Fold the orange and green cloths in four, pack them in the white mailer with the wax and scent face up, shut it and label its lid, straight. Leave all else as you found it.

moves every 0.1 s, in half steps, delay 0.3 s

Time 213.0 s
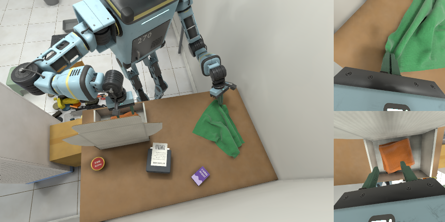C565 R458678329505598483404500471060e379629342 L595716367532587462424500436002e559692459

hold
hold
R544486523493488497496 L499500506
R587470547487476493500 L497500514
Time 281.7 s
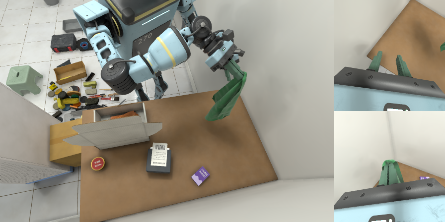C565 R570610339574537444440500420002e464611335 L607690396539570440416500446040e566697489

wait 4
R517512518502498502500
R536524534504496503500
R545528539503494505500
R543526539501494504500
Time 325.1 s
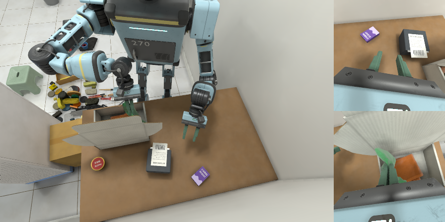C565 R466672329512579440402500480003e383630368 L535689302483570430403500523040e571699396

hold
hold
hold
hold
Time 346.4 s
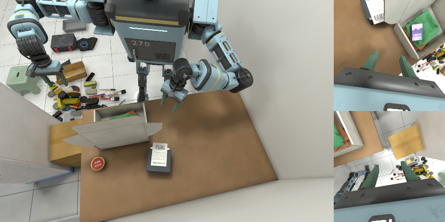C565 R369678365505596473401501483077e340626453 L508674338477592467418500557058e592652365

hold
L500500500
hold
hold
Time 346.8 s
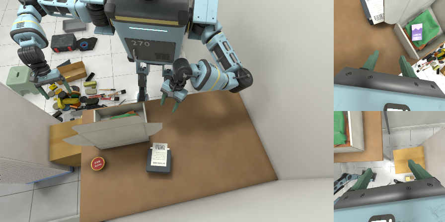C565 R366686358517589458407500463100e341627456 L508674338477592467418500557058e592652365

hold
hold
R498500502
hold
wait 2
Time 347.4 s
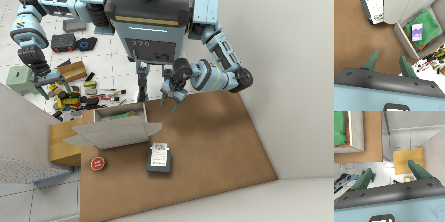C565 R366686359517589458407500463100e341627456 L508674338477592467418500557058e592652365

B500499502
B500495506
B499490512
R498502500 B499486518
B499481525
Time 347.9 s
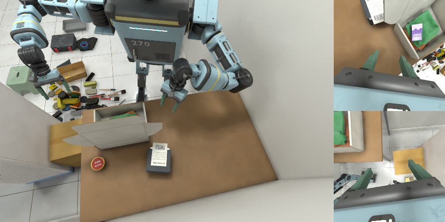C565 R366686358517589458407500463100e340627455 L508674338477592467418500557058e592652365

B499476530
B499472536
B499469540
B499467543
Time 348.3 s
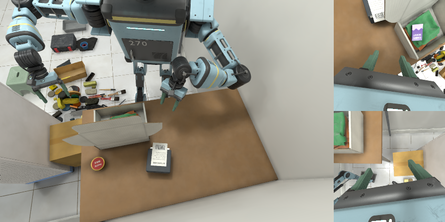C565 R365686352519589459409500457100e332627446 L508674340479591465414500551058e589652374

B499465546
B500464547
B500463548
B499463548
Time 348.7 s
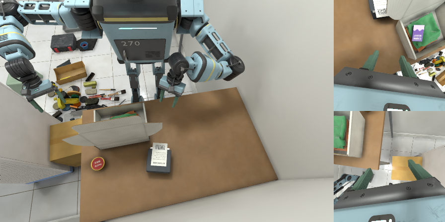C565 R364686339524589462415500447100e319627427 L507674345484591463409500541058e583652389

B499463547
B499464546
B499467543
B499470540
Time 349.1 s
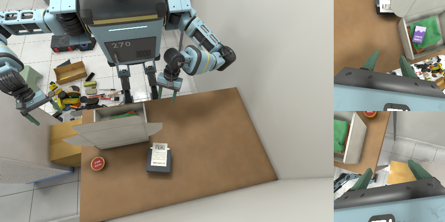C565 R365686323529589466424500435100e307627404 L505674350489592461404500527058e575652405

B499473536
B499477530
B499481525
B500486518
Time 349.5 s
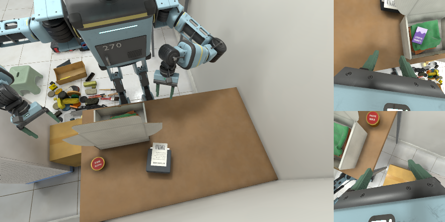C565 R367686309534589470434500425100e301627384 L503674355495592460401500513058e566652417

B500490512
B500495506
hold
hold
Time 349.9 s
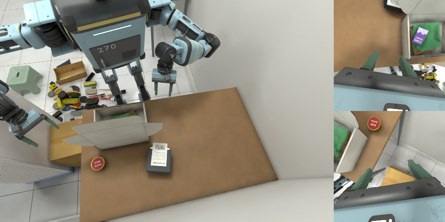C565 R369686303536589472438500421100e298627374 L502674356497592460400500508058e561652422

hold
hold
hold
R540526502499472496500
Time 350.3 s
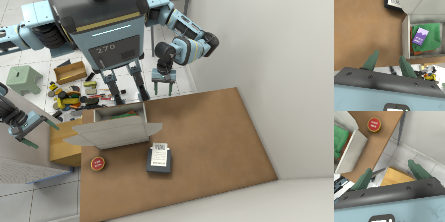C565 R370686302536589472439500421100e298627373 L502674357497592460400500507058e560652422

R581550504496444491500
R594562498496432489500
R588558487496432489500
R578554466498436489500
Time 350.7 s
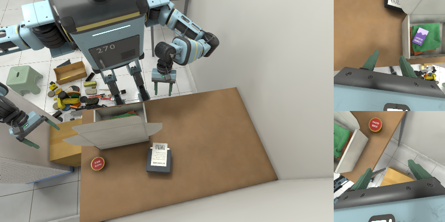C565 R375690303541588477450501413100e301627367 L502674357497591460400500507058e560652422

R566548446500440490500
R558540432500446492500
R557534430499452494500e598526415
R560526434499460496500e605524423
